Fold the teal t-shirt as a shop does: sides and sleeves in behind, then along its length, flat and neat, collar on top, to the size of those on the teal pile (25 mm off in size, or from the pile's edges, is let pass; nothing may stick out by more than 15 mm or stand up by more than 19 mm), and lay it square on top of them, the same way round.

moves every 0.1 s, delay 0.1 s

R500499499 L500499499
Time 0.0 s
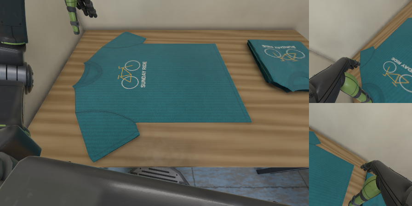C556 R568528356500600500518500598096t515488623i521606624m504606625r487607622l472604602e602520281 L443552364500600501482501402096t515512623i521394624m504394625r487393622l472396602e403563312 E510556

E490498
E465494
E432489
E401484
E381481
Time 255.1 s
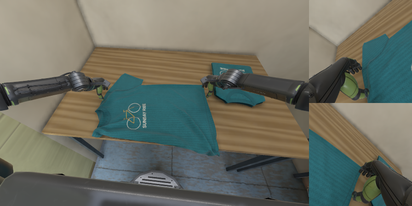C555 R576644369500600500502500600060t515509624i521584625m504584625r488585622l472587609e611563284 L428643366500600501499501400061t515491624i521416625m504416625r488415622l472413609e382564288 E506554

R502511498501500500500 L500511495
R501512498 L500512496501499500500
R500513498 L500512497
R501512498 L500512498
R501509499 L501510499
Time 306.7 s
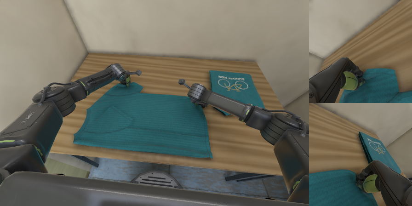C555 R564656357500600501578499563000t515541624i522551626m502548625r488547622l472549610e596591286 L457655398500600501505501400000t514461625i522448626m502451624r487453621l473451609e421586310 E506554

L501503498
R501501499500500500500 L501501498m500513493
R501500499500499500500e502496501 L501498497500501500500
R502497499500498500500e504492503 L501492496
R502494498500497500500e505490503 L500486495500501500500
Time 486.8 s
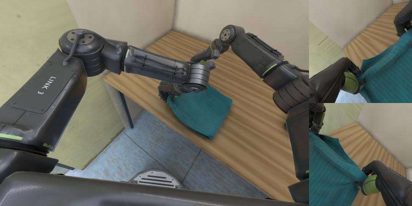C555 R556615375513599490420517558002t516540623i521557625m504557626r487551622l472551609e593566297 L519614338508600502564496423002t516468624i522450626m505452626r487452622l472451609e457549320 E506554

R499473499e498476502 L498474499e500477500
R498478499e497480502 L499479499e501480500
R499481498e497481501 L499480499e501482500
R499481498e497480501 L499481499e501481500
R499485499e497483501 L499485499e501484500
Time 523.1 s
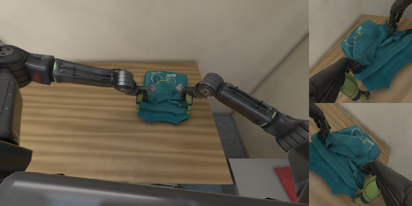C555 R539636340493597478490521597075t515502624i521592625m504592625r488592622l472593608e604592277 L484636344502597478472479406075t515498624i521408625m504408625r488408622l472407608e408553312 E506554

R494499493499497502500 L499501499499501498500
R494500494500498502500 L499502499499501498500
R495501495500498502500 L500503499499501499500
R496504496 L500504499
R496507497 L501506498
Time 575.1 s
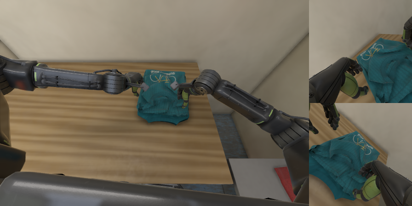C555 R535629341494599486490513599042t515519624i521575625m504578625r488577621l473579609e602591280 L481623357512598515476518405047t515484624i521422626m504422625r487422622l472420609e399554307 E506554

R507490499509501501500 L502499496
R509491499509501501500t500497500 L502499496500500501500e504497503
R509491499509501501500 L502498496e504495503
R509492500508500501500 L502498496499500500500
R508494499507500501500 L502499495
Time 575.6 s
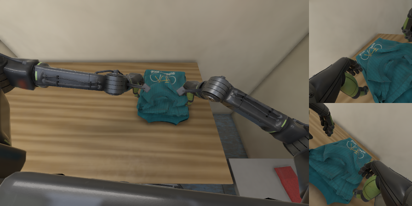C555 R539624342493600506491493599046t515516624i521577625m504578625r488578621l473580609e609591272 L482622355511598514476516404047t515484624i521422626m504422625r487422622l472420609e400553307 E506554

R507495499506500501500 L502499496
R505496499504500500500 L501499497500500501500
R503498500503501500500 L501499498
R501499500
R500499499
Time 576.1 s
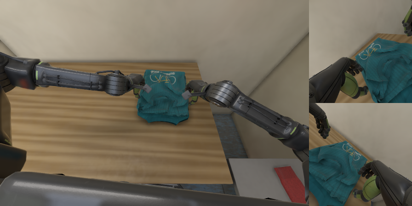C555 R542623343492599515492485599046t515516624i521577625m504578625r488578621l473580609e611591269 L483622353511599513476516404047t515484624i521422626m504422625r487422622l472420609e401553308 E506554

hold
hold
L500500496499500500500
L500501494498501500500
L500502492497503500500
L500503491497505501500
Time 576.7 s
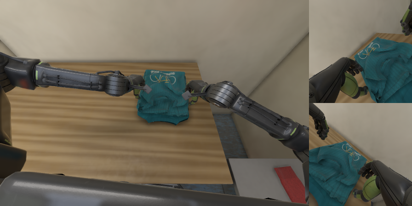C555 R542623343492599515492485599046t515516624i521577625m504578625r488578621l473580609e611591269 L483623351511599510474513404047t515484624i521422626m504422625r487422622l472420609e401553308 E506554

L500505489496505501500
L501507489495505500500
L501509490494506500500
L500510491494506501500
L500510492495506501500
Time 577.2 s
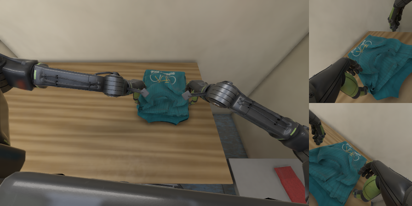C555 R542623343492599515492485599046t515516624i521577625m504578625r488578621l473580609e611591269 L483628346510600500463503407047t515484624i521422626m504422625r487422622l472420609e400552307 E506554

L501511493495506501500
L501512495495506501500
L501512496495506501500e507497504
Re501497502 L501513497496505501500
L501514498496504502500
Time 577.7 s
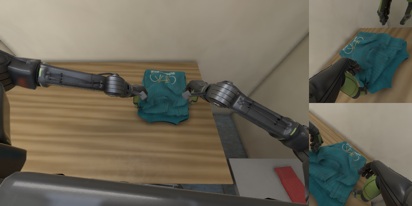C555 R542622343492599515492485599046t515516624i521577625m504578625r488578621l473580609e612590269 L484635343507599490453494412047t515484624i521422626m504422625r487422622l472420609e402552309 E506554

L501514499
L500514499498501501500
L500512500
L500508500
L500503499
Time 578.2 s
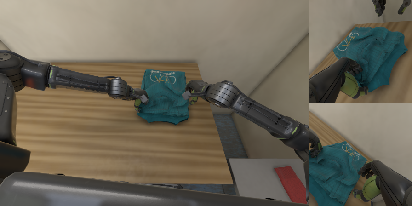C555 R542622343492599515492485599046t515516624i521577625m504578625r488578621l473580609e612590269 L484642343505599486452490413047t515484624i521422626m504422625r487422622l472420609e405555310 E506554

hold
hold
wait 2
L500500498
L500501497
L499501495
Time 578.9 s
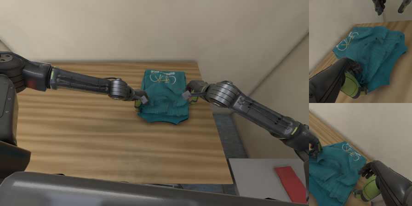C555 R542622343492599515492485599046t515516624i521577625m504578625r488578621l473580609e612590269 L484643343505599486452491413047t515484624i521422626m504422625r487422622l472420609e405556310 E506554

L498501493
L498501492
L498501491
L498500490500500500500
L498500490m500501501
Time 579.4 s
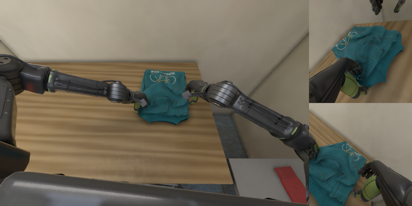C555 R542622343492599515492485599046t515516624i521577625m504578625r488578621l473580609e612590269 L483643340505599487452491413048t515484624i521422626m504421625r487422622l472420609e403557309 E506554

L498501490
L498501490
L497501490m500503500
L497501489
L498502489m500505499
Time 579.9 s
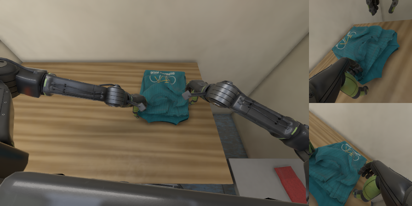C555 R542622343492599515492485599046t515516624i521577625m504578625r488578621l473580609e612590269 L482643335506599487451492413049t515484624i521422626m504420626r487422622l472420609e400558307 E506554

L498502489
L498501490
L498501491m500505500
L499501493e501498501
L499501495
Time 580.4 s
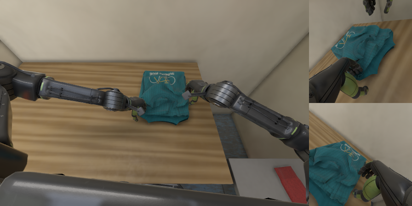C555 R542622343492599515492485599046t515516624i521577625m504578625r488578621l473580609e612590269 L481643331506599487452492413048t515484624i521422626m504422626r487422622l472420609e399559306 E506554

Lm501504499
hold
hold
Lm500502500
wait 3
R500499499
Lm500501500r500499499
hold
Li500500499
hold
Lm500501501r500501501
Li500500501
hold
hold
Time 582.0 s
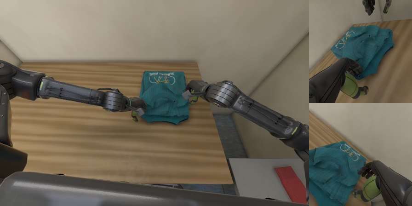C555 R542622343492599515492485599046t515516624i521577625m504578625r488578621l473580609e612590269 L481643331506599487452491413047t515484624i521422626m504423625r487422622l472420609e399558307 E506554

hold
hold
hold
Lm499500500
hold
hold
hold
Lr500500499
hold
Lm501500500
hold
Lr500500501
hold
Lm500500501
Li500500499
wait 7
Lr501499499
hold
hold
Lr500500501
hold
hold
Lm500499501r499500500
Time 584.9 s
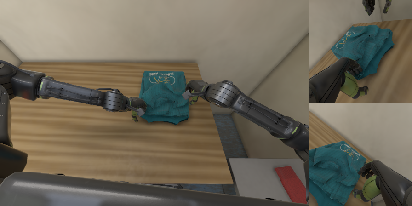C555 R542622343492599515492485599046t515516624i521577625m504578625r488578621l473580609e612590269 L481643331506599487452491413048t515484624i521422625m504422625r488422622l472420609e399558307 E506554

hold
hold
Lm500499500
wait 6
Lm500500501r501501500
hold
hold
hold
hold
hold
Lr499500500
hold
hold
hold
hold
L500498498
R500500499502499500500 L499494498
R499501498503499500500 L499489499
R499502497504500500500 L500485500
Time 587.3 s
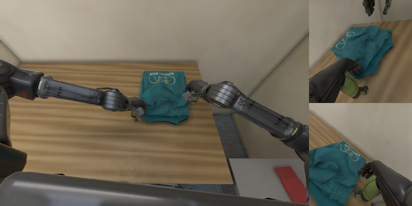C555 R542623342492598517491483598046t515516624i521577625m504578625r488578621l473580609e612591268 L481641330505599487451491413048t515484624i521422625m504422626r487422622l472420609e399557306 E506554

R499503498505500500500 L500485500504501498500
R500504498506499500500 L500487501508502497500
R499504497507499500500 L500489503510502496500
R499504497508499501500 L500490506510503496500
R499504498508499501500 L500492508510503496500
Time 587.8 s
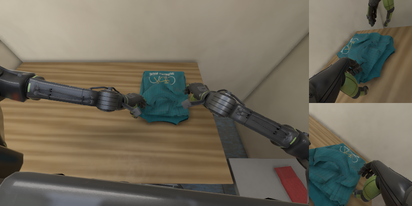C555 R542625342491596528490471595046t515516624i521577625m504578625r488578621l473580609e613594264 L481635333510599500448505414048t515484624i521422625m504422626r487422622l472420609e394557303 E506554

R499505498507499500500 L501493509511502496500
R499505497507499500500 L500495510511502495500
R499504497507499500500 L500497510510503495500
R499504497507499500500 L500498509510503495500
R499504498507499500500 L501499508510503495500e494512492
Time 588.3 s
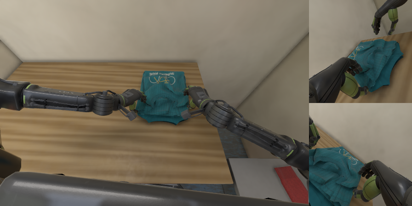C555 R541628342491592539488460591046t515516624i521577625m504578625r488578621l473580609e613597259 L482632339518597516446524419048t515484624i521422625m504422626r487422622l472420609e391562299 E506554

R499505498507500500500 L501500508510503494500e495512492
R499505498507500500500 L502500508510504493500
R499505497507499501500 L502500508510504493500
R499504497508499501500 L501501508510503494500
R500504498507499500500 L502501508510503494500
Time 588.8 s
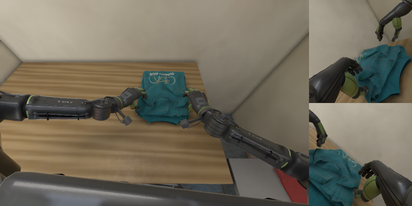C555 R540631341489585552487447584046t515516624i521577625m504578625r488578621l473580609e612602252 L483633345532589534445546430048t515484624i521422625m504422626r487422622l472420609e387572293 E506554

R499505498506499500500 L502500508510503494500
R499504498506499500500 L502500507508503495500
R499503498505499500500 L502501505506503496500
R499501498503500500500 L502500503505502497500
R500501498502500500500 L501500502504501498500
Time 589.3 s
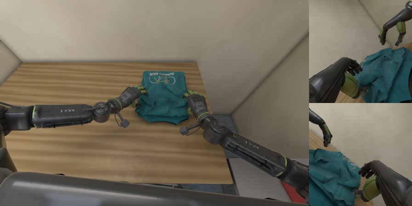C555 R540633341489580559486440578046t515516624i521577625m504578625r488578621l473580609e611605249 L484634349540581543446559440048t515484624i521422625m504422626r487422622l472420609e387579289 E506554

R500500499
hold
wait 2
R500500499 L500500500
R500501500 L501500502
R501503501 L502501504499500500500
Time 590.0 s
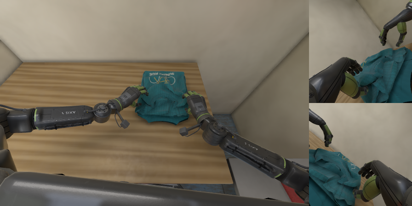C555 R540633341489579560486439578046t515516624i521577625m504578625r488578621l473580609e611606248 L484634350541579545446561442048t515484624i521422625m504422626r487422622l472420609e387582288 E506554

R501504502499500500500 L503502505499500501500
R501505503 L503503506499500502500
R500505504499500500500 L503503506498500502500
R500505504499501500500 L504503506
R500504504499501499500e499499507 L503504506499500501500
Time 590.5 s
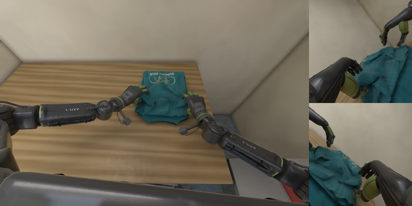C555 R540637343489580559486440579046t515516624i521577625m504578625r488578621l473580609e609607249 L486636353540581542445558440048t515484624i521422625m504422626r487422622l472420609e390582291 E506554

R500504504498500499500 L503505505498500502500
R500503504 L504505505498500502500
R499502505498500500500 L504505505498500502500
R498502505497500500500 L503504505498499502500
R499501505 L504503504499500502500
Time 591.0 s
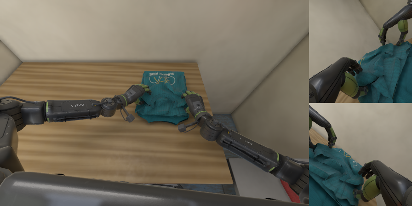C555 R540639346490582556486443581046t515516624i521577625m504578625r488578621l473580609e609606253 L488639357537584539443554438048t515484624i521422625m504422626r487422622l472420609e393581295 E506554

R499500506499500499500 L505502505499500502500
R499499506 L505500505498500502500
R499499506499500500500 L505499505
R499499504 L503499504499500501500
R499499502 L502500502
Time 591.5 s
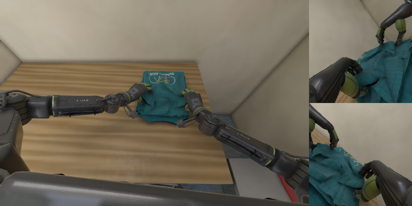C555 R539639350490584554485445582046t515516624i521577625m504578625r488578621l473580609e607606256 L490640360535586537442551437048t515484624i521422625m504422626r487422622l472420609e397579299 E506554

R500499500
hold
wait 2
Rt500505500i500495500m500495500r500495500l500495500 Lt500495500i500504501m500506500r500505500l501505500
hold
R500500499t500505500i500495500m500495500r500495500l500496500 Lt500495500i500505500m500506499r500505500l500505500
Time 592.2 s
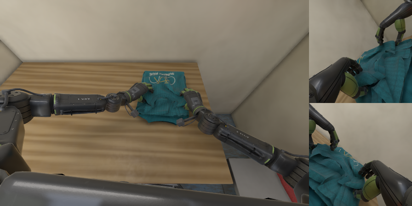C555 R539639350490584554485445582041t515518624i521575625m504575625r488575622l473577609e607606256 L491640360534586537441550436043t515482625i521424626m504425626r487425622l473423609e397579300 E506554

Rt500504500i500495500m500495500r500495500l500495500 Lt500496500i500506500m500506500r500505500l500504500
Rt500504500i500495500m500495500r500495500l500495500 Lt500496500i500506500m500506500r500506500l500504500
Rt500504500i500495500m500495500r500495500l500495500 Lt500495500i500505500m500506500r500506500l500505500
Rt500504500i500495500m500495500r500495500l500495500 Lt500495500i500506500m500506500r500506500l500505500
Rt500504500i500495500m500495500r500495500l500495500 Lt500495500i500506500m500506500r500506500l500505500
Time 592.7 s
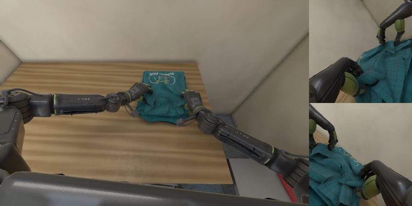C555 R539640350490584554485445582027t515524624i521567625m504567625r488567621l472570609e607606256 L491640360534586537441550436028t515476625i521432626m504434626r487434622l472430609e397579300 E506554

Rt500504500i500495500m500495500r500495500l500495500 Lt500495500i500506500m500506500r500506500l500505500
Rt500504500i500495500m500495500r500495500l500495500 Lt500494499i500506499m500507499r500506500l500505500
Rt500505500i500495500m500495500r500495500l500495500 Lt500494499i500506499m500507499r500506500l500505500
Rt500505500i500495500m500495500r500495500l500495500 Lt500495500i500506500m500506499r500506500l500505500
Rt499505500i500494500m500495500r500495500l500495500 Lt500496500m500506499r500506500l500506500
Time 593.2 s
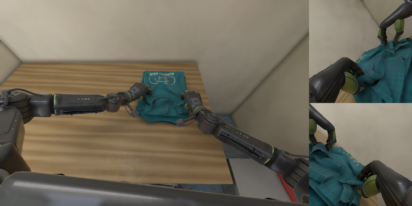C555 R539640350490584554485445582013t516531624i521559626m504559626r488559622l472561609e607606256 L491640360534586537441550436012t515469624i521442625m504443626r487443622l472438609e397579300 E506554

Rt499505500i500494500m500495500r500495500l500495500 Lt500495500i500505500m500506500r500506500l500506500
Rt500505500i500494500m500494500r500495500l500494500 Lt500494500i500507500m500506500r501506499l500506500
Rt500505500i500494499m500494500r500495500l500494500 Lt500493499i500507499m500506499r501505499l500506500
Rt500505500i500494498m500494499r500495500l500494500 Li500508498m500506498l501506500
Rt500507500m500494499r500495500 Lt501486496i499508497r500502500
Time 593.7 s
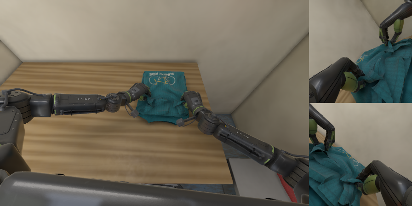C555 R539640350490584554485445582001t515536625i521551626m504552627r487551622l472552610e607606256 L491640360534586537441550436005t515467626i521447626m503448627r488452621l472448610e397579300 E506554

Rt501511497i499494498m500495498 Lt503470488i498516493m501509495
Rt503528488i498485494m500490495 Lt505456477i497524488m502514492
Rt506542476i497476488m501485491 Lt506454473i497527486m502515491
Rt507546472i497473486m502484491 Lt506455474
Rt507546472
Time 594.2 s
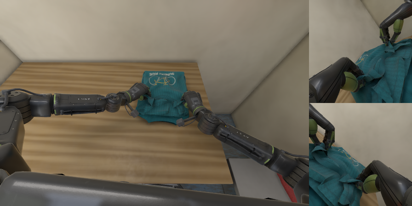C555 R539640350490584554485445582000t514537625i521550626m503551627r487547622l472549609e607606256 L491640360534586537441550436002t515464625i522447626m504448627r488453622l473451609e397579300 E506554

Lm501516491
Rt507547472 L500500499
R500500499 Le501498502
R500501498 L500500498
hold
L499500498
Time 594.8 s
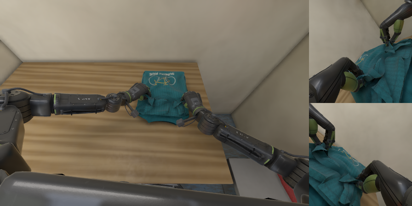C555 R539640350490584554485445582000t514537625i521550626m503551627r487547622l472549609e607606256 L491640360534586537441550436002t515464625i522447626m504448627r488453622l473451609e397578300 E506554

R500500499
L500500499
R500500499 L500500499
R501500498 L499500498
R501501498 L499500498
hold
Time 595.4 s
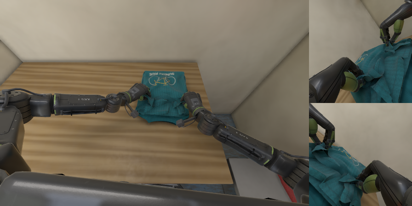C555 R539641349490584554485445582000t514537625i521550626m503551627r487547622l472549609e607606255 L490641360534586537441550436002t515464625i522447626m504448627r488453622l473451609e397579299 E506554

L500500499
R500500499
hold
hold
hold
Rm503483491
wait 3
